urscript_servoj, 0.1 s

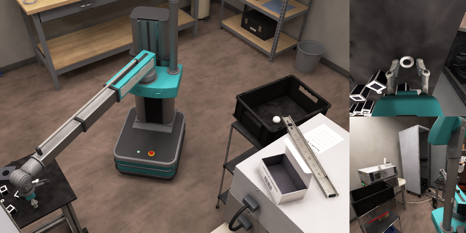R joints 19 257 257 1 -90 25, 986 -329 13, 0 1 -100, 70 71 1, 36. Torso joints 468. Camera 1704 475 1433, -70 -12 -70, -17 99 0
servoj([0.3402, 0.257, 0.257, 0.0100, -1.5773, 0.4380])
rq_move(124)
set_torso([0.468])

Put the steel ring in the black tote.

rq_move(158)
